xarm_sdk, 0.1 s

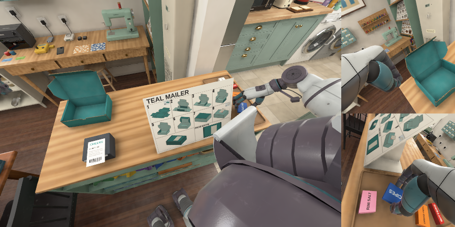R 213 -642 62, 2 3 -100, 73 68 3, 50, tips 21 20 153, 29 90 155, 5 89 155. L 785 296 281, 3 -25 -97, -78 61 -18, 0, tips 16 -53 152, 26 -62 154, 9 -56 78. Base. Head -36 56. Camera 100 -42 647, 45 -33 -83, -58 -81 0
right.set_servo_cartesian([213.0, -642.2, 62.2, 178.0, -0.2, 132.7])
right.set_gripper_position(354)
right.move_thumb(21.3, 19.5, 153.2)
right.move_index(29.3, 89.6, 154.8)
right.move_middle(5.5, 89.2, 154.5)
left.set_servo_cartesian([784.6, 295.7, 280.9, -169.7, -10.0, -129.8])
left.set_gripper_position(0)
left.move_thumb(15.5, -52.7, 151.9)
left.move_index(25.6, -61.8, 154.2)
left.move_middle(9.0, -55.6, 78.5)
base.move(0.0, 0.0, 0.0)
head.move(-35.6, 56.0)

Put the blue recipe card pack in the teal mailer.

right.set_servo_cartesian([225.8, -643.1, 108.6, 178.0, -0.1, 132.7])
right.set_gripper_position(248)
right.move_thumb(23.0, 39.3, 150.2)
right.move_index(29.1, 77.3, 152.5)
right.move_middle(5.8, 83.0, 153.2)
left.set_servo_cartesian([784.5, 296.0, 280.9, -169.7, -10.0, -129.8])
left.move_thumb(25.6, -85.6, 136.6)
left.move_index(32.1, -30.6, 137.6)
left.move_middle(9.0, -55.6, 78.4)
base.move(0.2, 0.0, 0.0)
